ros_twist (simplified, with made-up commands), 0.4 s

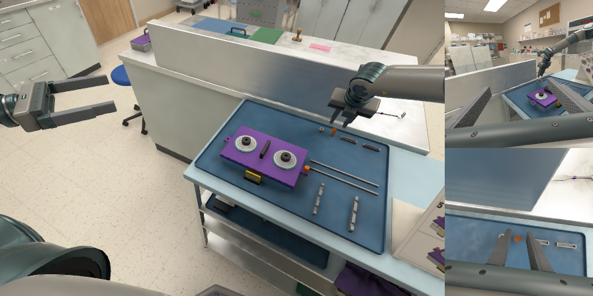R 821 -198 78, 44 -8 -90, -18 -98 0, 34. L 448 437 306, 72 -69 -7, -69 -72 4, 128. Base. Camera 128 27 600, 62 21 -76, 32 -95 0

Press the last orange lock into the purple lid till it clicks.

right_twist: {linear: {x: -0.002, y: 0.001, z: -0.056}, angular: {x: 0.00, y: 0.00, z: 0.00}}
right_gripper: {position: 0.028}
left_twist: {linear: {x: 0.000, y: 0.000, z: 0.000}, angular: {x: 0.00, y: 0.00, z: 0.00}}
left_gripper: {position: 0.128}
cmd_vel: {linear: {x: 0.000, y: 0.000}, angular: {z: 0.000}}
